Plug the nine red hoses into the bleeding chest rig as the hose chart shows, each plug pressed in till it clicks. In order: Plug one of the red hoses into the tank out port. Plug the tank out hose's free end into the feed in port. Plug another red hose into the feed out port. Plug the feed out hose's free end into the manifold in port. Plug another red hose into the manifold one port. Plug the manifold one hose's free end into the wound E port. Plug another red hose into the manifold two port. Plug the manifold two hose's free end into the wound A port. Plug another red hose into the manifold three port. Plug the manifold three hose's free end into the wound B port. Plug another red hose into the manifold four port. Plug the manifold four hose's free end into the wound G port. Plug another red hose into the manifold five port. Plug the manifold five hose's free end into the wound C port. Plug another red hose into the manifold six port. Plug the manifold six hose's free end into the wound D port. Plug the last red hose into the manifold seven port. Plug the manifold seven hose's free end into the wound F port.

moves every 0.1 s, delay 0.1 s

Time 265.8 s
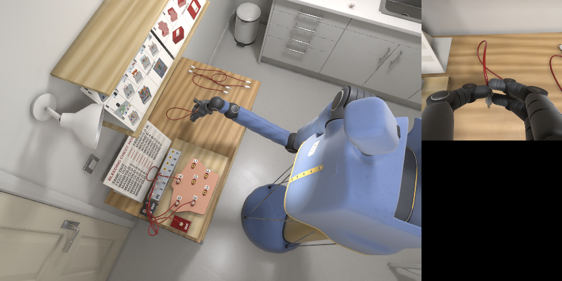C568 R469871445447581525544501590000t500485659i515503660m485510661e620869397

R485488452513484511500e522494532
R483489449512484509500e510492531
R483491449510483509500e507495518
R482492450507483511500e508502494
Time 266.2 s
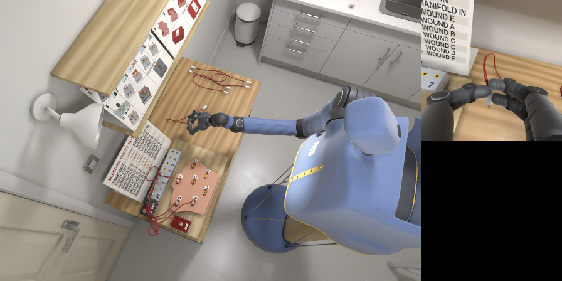C568 R463866427432568526526489596000t500485659i515503660m485510661e630865419

R481494452502483515500e513506482
R480496455498483517500e514504486
R479499456496483516500e507501495
R476501458494482514500e496499504
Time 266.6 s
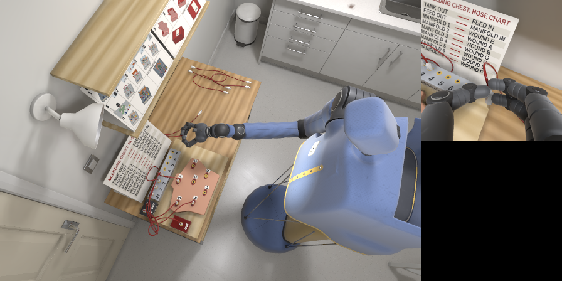C568 R453863403414550510502484599000t500485659i515503660m485510661e633866416

R473502458492481510500e483497511
R471503458491481507500e472495514
R469503458490481506500
R468506458490482506500
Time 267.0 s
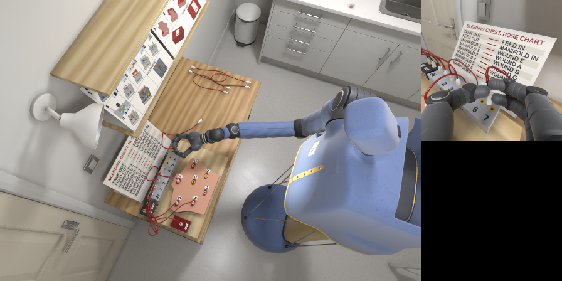C568 R441863384408536483479493597000t500485659i515503660m485510661e626866418

R469512458492487506500
R472518460495492506500
R479524471497495505500
R487527485
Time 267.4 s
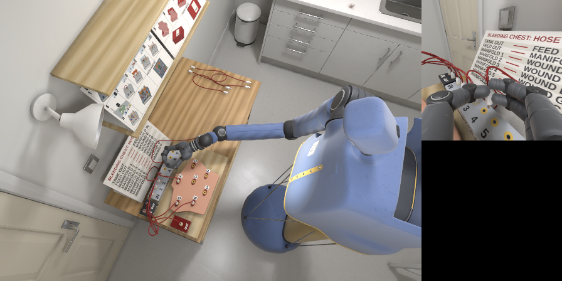C568 R428868365411525462461500592000t500485659i515503660m485510661e613865413

R494521496
R498512499t500512493i500492495e496499501
R499504499t500508495i500494496m500491496
Rt500507496i500496497m500493496
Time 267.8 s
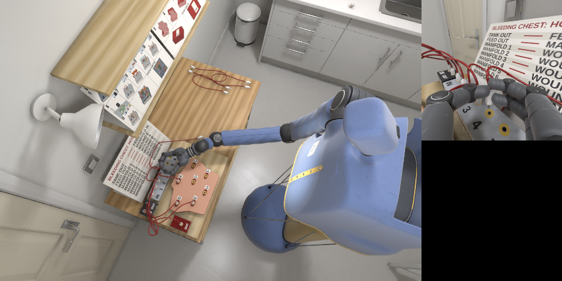C568 R424877361411522460459501591000t500485659i515503660m485510661e610866410

Rm500493497
hold
R501499499
hold
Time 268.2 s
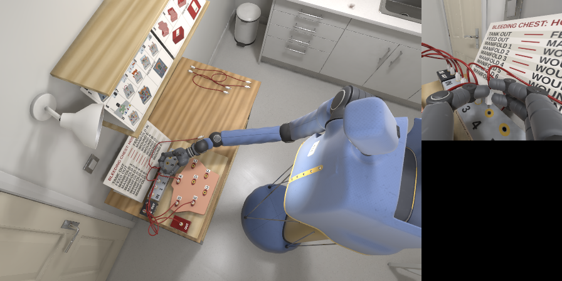C568 R424878361411522460459501591000t500485659i515504661m485510661e609866410

R501500499
R501500499
hold
hold
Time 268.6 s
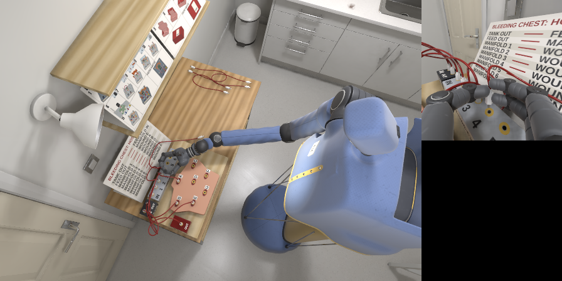C568 R424878362411522460459501591000t500485659i515504661m485510661e610866410

R501499500
R502499501
R503499501
R504499501
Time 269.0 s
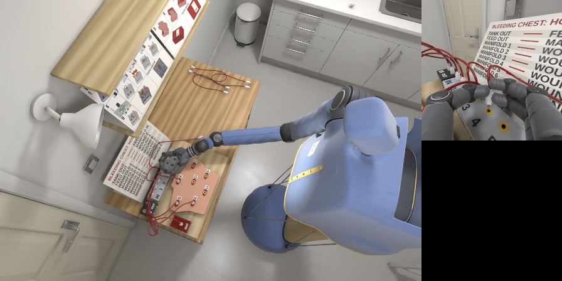C568 R424878362411522460459501591000t500485659i515504661m485510661e610866410

R504500501
R504500501
R502500500
R500501499
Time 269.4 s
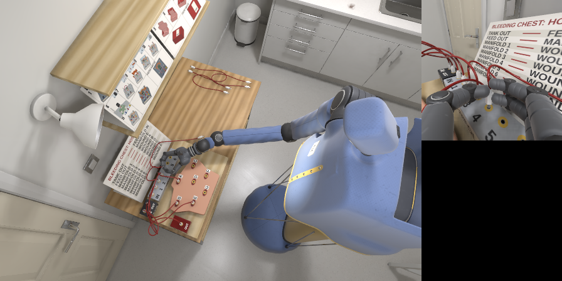C568 R426878363411522460459501591000t500485659i515504661m485510661e611866411

R498503498
R498503498
R498503498
R498502498
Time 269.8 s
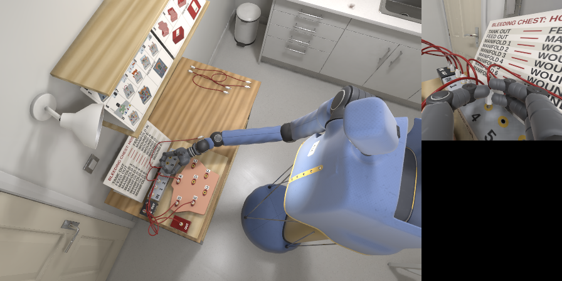C568 R425880363411522460459501591000t500485659i515504661m485510661e611866410

R498502498
R498503498i500494496m500492496
R500499499t500509495i500493496
R501498499t500510494i500492495m500491495
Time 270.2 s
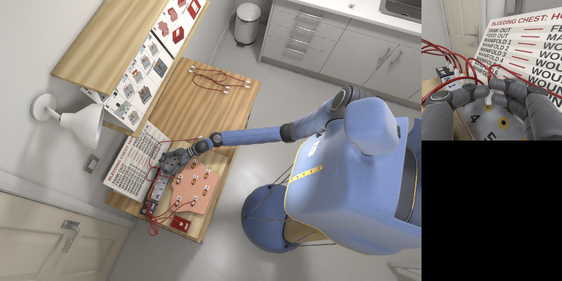C568 R424881362411522460459501591000t500485660i515504661m485510661e610866410

hold
hold
hold
hold
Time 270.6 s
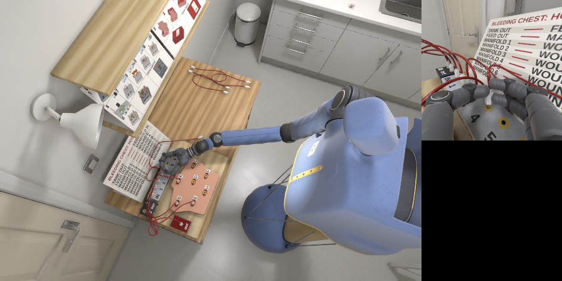C568 R424881362411523460459501591000t500485660i515504661m485510661e610866410

hold
R501501499499500502500t500507496i500495497m500493497
R502504499498500505500
R504506499497500507500t500508495i500494496
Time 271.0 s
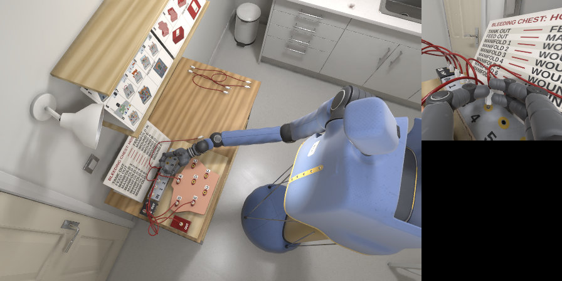C568 R424881362411520460459501591000t500485660i515504661m485510661e610866410

R505508500497500508500t500509495i500493495m500492496
R505510500497500507500t500510494i500492494m500491495
R504510500498500505500t500512493i500491494m500490494
R503510500499500503500i500490494m500489494
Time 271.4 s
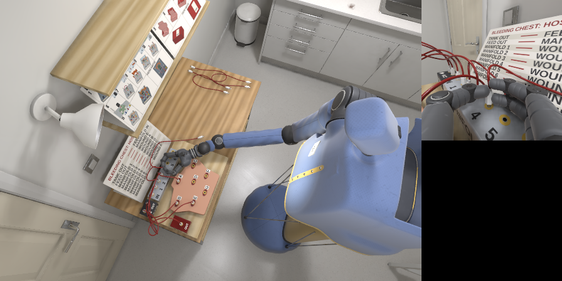C568 R425882363409508459459501591000t500485660i515504661m485510661e613867407

R503511500499500502500t500514491i500490493m500488493
R503512500499500502500
hold
R503512500500500501500
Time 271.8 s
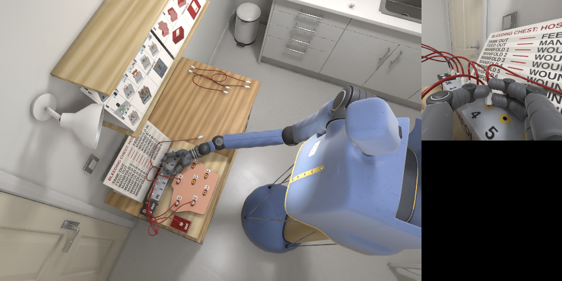C568 R426882363409503459459501591000t500485659i515503661m485510661e613867406

R503512500500500501500
hold
hold
hold
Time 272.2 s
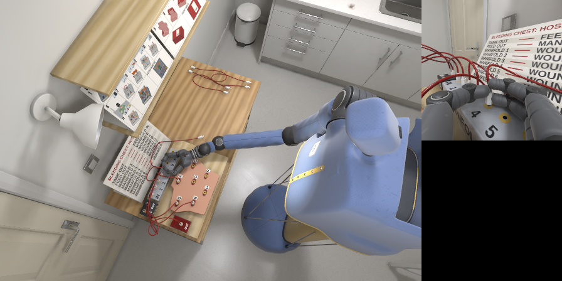C568 R426882363409502459459501591000t500485660i515503661m485510661e613867406

R502511499502500497500
R500512498504500493500
R500513498504500491500
R501514499503500494500
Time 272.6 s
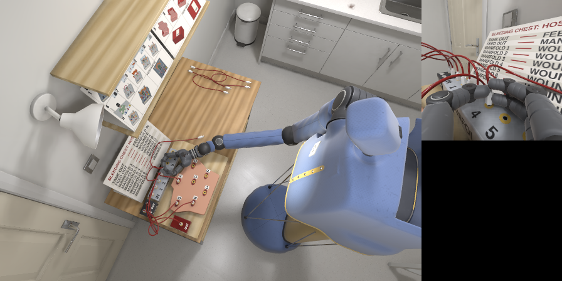C568 R426882363409508459459501591000t500485659i515503661m485510661e613867406

R501515499502500497500
R501516499502500497500
hold
R501515499501500497500
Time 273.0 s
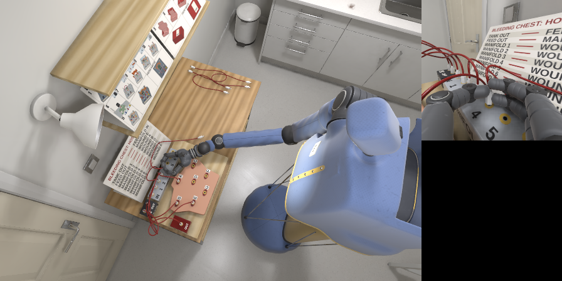C568 R425882362409512459459501591000t500485659i515503660m485510661e612867407

R501515499501500497500
R501516499502500497500
R500516499502500496500
R500515499502500496500
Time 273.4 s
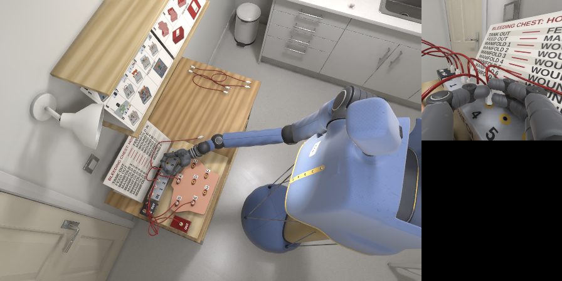C568 R425882362410515460459501591000t500485659i515503660m485510661e612867408

R500516499502500496500
R500516499502500496500
hold
hold
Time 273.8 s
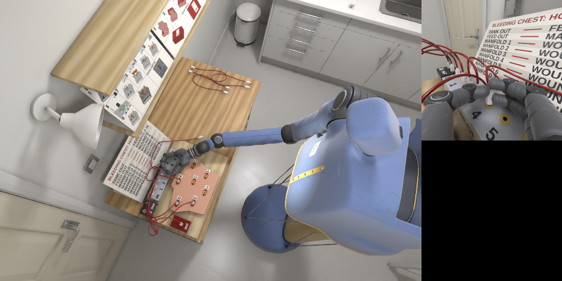C568 R425882362410519460459501591000t500485659i515503660m485511661e611866408

hold
R501516500501500500500
R503515500500500501500
R504515501499500502500
R505515502499500503500
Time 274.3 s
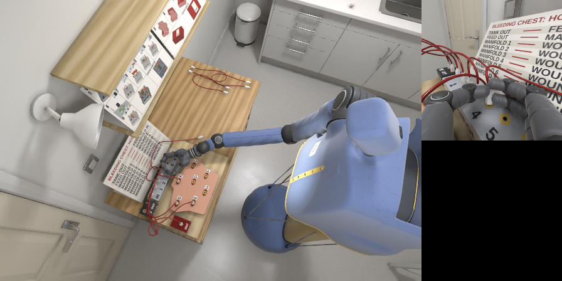C568 R425882362410517460459501591000t500485659i515503660m485510661e611866408

R505515502500500502500
R506515501500500501500
R506514501500500500500
R506514502500500500500
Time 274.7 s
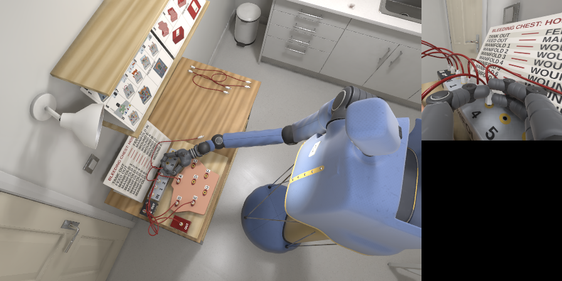C568 R426882362409511459459501591000t500485659i515503660m485510661e613867407

R506515502
R506515501501500500500
R506515501501500500500
hold
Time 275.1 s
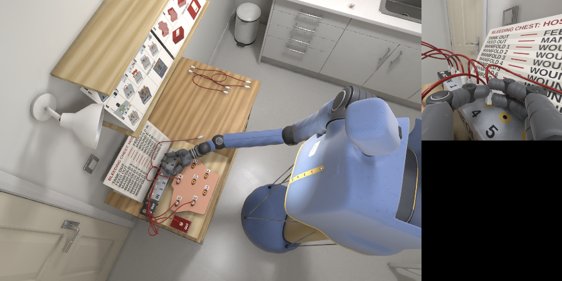C568 R426882363409509459459501591000t500485659i515503660m485510661e613867407

R505511501501500499500
hold
R504511501
hold
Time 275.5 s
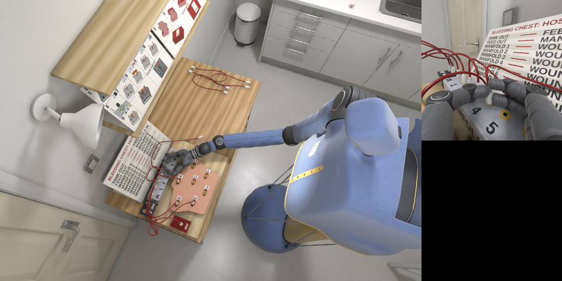C568 R426883363409508459459501591000t500485659i515503660m485510661e614867406

R500499499500500500500t500514492m500487493
R501500499t500509494i500497496m500492495
R502501499t500499497i500510499m500503497
R503502499t500491500i500519500m500512499
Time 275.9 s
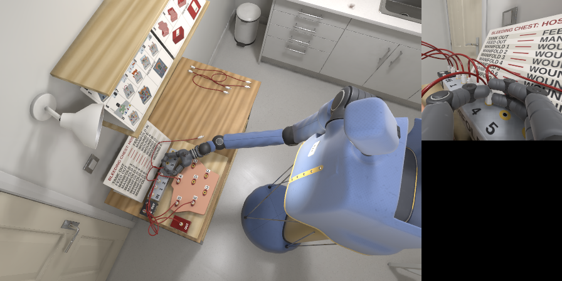C568 R426883363409507459459501591000t500485659i515504660m485510661e614867406

Rt500489501i500519500m500513499
Rt500490502i500512501
Rt500495500m500504500
R503498499t500500499
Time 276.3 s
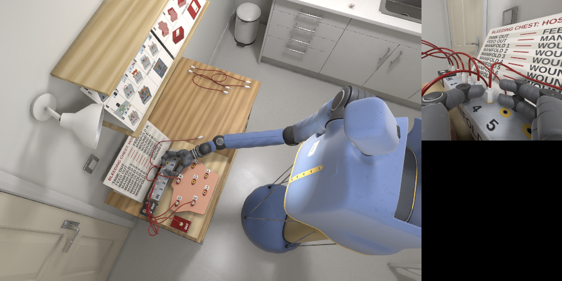C568 R427884363409508459459501591026t500474660i515523660m485523660e615867406

R507495501
R515490508502502499500
R521485514504505497500
R524480514506510493500
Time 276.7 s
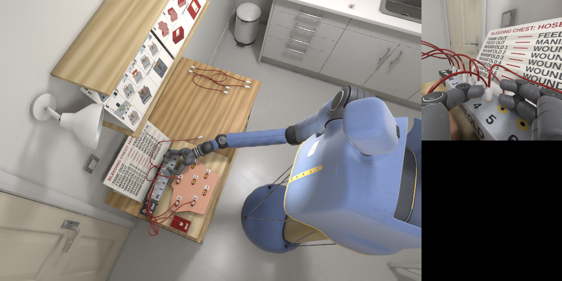C568 R431881366408510462461500592026t500475658i515523660m485523660e618868407

R525475512508515489500
R529472511508517487500
R532473512508517486500e523504478
R532479518510516484500e515503483
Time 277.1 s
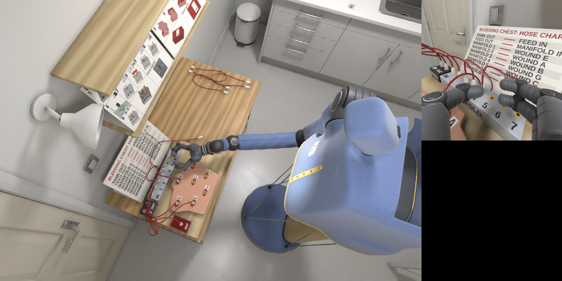C568 R443871373406529483481494598026t500475658i515523660m485523660e632869402

R532485525511514481500e506502488
R532492530510511479500e496500498
R530498532510509478500e488498513
R528504534509506476500e480496525
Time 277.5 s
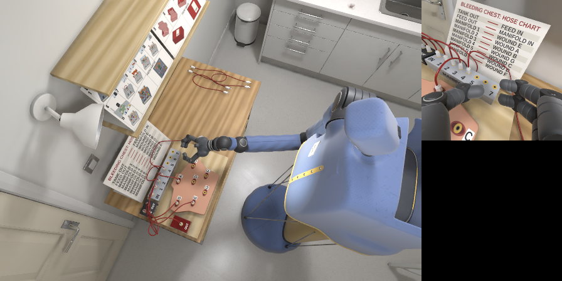C568 R458866385416555506495482598026t500475659i515523660m485523660e636870398

R524510534507504475500
R521515535505502474500
R517519535504500474500
R513523533502498473500
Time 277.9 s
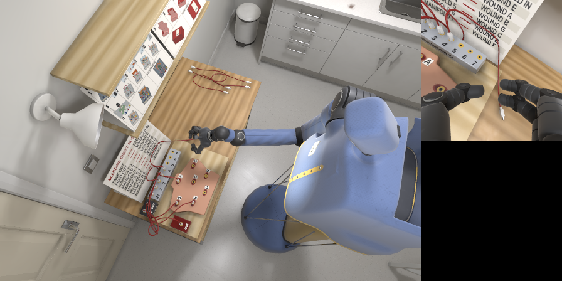C568 R469873401441579514491476597026t500475659i515523660m485523660e629869405

R509527532500496473500
R504532528497495474500
R498534526496494476500
R500532517495494480500
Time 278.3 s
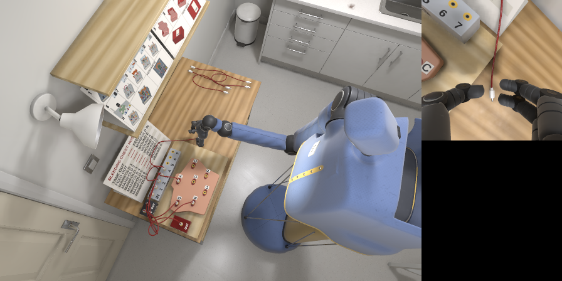C568 R473884413469594511478482596026t500475659i515523660m485523660e614869393

R504527508495496484500
R505519501497498491500
R502510499499499497500
R501504498
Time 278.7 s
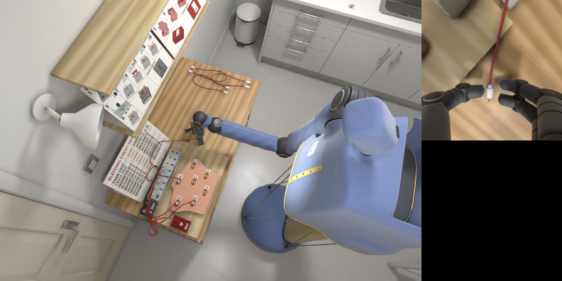C568 R474898418491600502469495595026t500475659i515523660m485523660e602868388

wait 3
R500499499
R500499499
hold
hold
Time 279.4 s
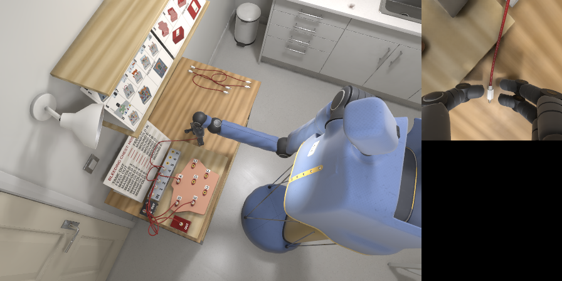C568 R474898418491600502469495595026t500475659i515523660m485523660e602868388

R500499498501497500500
R501501498501492500500
R502503498501487499500
R503504498502485499500
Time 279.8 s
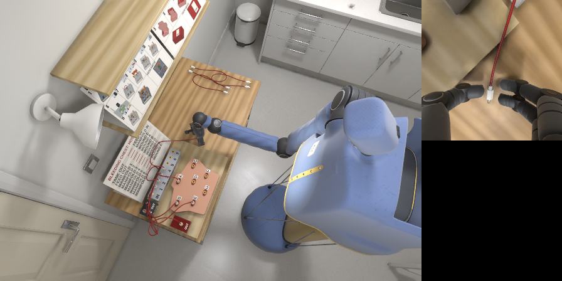C568 R474899418491600502461495592026t500475659i515523660m485523660e602868388

R502503498502488500500
R502504499
R501504499
R500504499500500500500
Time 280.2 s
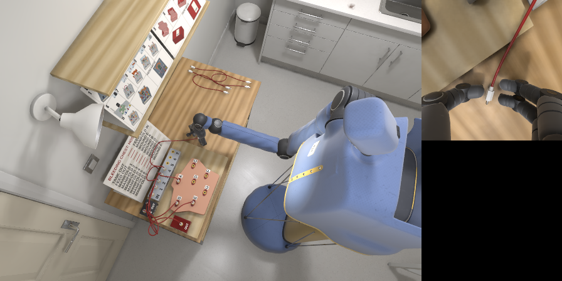C568 R475901418491600503448493585026t500475659i515523660m485523660e603868386

R500504498
R501504499
R501504499
R500504499
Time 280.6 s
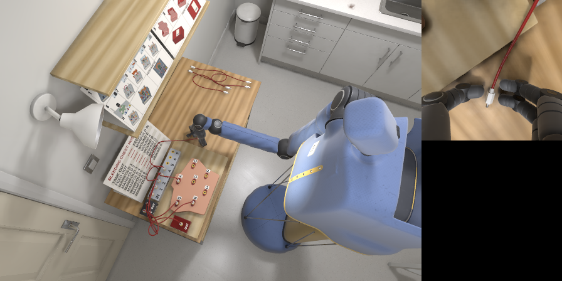C568 R475903418492600503448493585026t500475659i515523660m485523660e604868386

R500504499
R501504499
R501498499
hold
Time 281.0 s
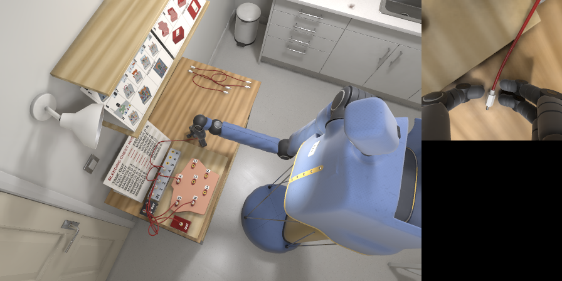C568 R475905418492600502448494585025t500476657i515523660m485523660e604868386

hold
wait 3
R500499499t500500501
hold
hold
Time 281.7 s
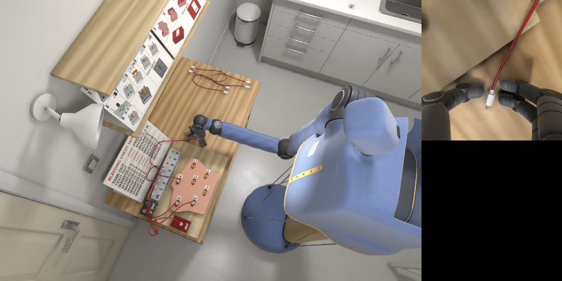C568 R475905418491600503448493585026t500475659i515523660m485523660e604868386

hold
Rt500505500i500495500m500495500
hold
Ri500495500
Rt500503500i500495500m500495500
Rt500503500i500495500
